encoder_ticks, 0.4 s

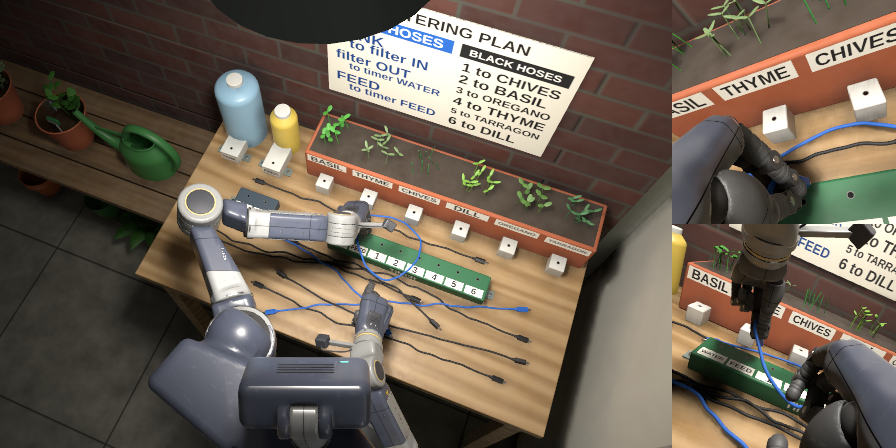R joints -23 8 -42 118 -28 -72 51, 355 129 964, 28 39 -88, 90 22 39, 18, tips 17 23 107, 17 69 108, 6 44 74, -10 41 66, -21 39 60. L joints 55 93 -104 105 56 -66 98, 518 239 948, 2 -20 -98, -84 -54 9, 0, tips 16 -44 124, 25 -49 125, 6 -48 125, -10 -42 59, -22 -41 54. Torso joints 592. Base. Camera -24 -114 2372, 33 27 -91, 61 -79 -2
1788,2142,1574,3393,1725,1234,2632,18,17,23,107,17,69,108,6,44,74,-10,41,66,-21,39,60,2672,3112,863,3245,2683,1303,3166,0,16,-44,124,25,-49,125,6,-48,125,-10,-42,59,-22,-41,54,592,0,0,2048

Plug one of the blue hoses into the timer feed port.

1843,2186,1613,3366,1856,1243,2627,13,17,25,106,18,65,107,6,44,74,-10,40,65,-21,39,58,2759,3091,892,3277,2716,1421,3100,0,16,-48,123,23,-45,124,6,-46,124,-10,-42,59,-21,-41,54,592,0,0,2048
